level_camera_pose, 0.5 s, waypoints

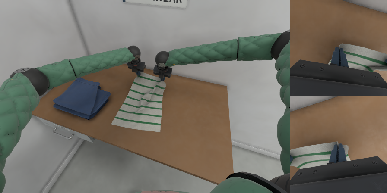R 122 611 701, 11 95 29, 94 0 -35, 3. L -48 612 761, 11 95 28, 94 0 -35, 2. Base. Head -10 48. Camera 1510, 0 75 66, 100 0 0
R531653425511595529594500465003 L488653440511595528594500465002 B500500500 E500500

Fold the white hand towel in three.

R535666437510595529594500465000 L492666452511595529594500465001
